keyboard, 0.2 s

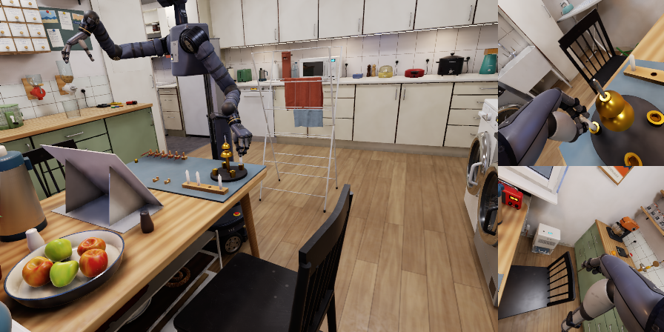R -873 -43 1592, 0 100 0, -85 0 -53, 96, tips 15 -12 123, 21 106 124, 4 106 125, -13 107 122, -28 104 102. L -69 415 1272, -5 99 -11, -62 5 78, 0, tips 15 -41 124, 25 -59 127, 5 -52 124, -10 -43 56, -22 -42 51. Base. Camera 1270, -3 35 93, 100 7 0

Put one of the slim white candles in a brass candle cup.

L> r8 z4 thumb 0 4 1 index 0 -4 1 middle 0 -3 0
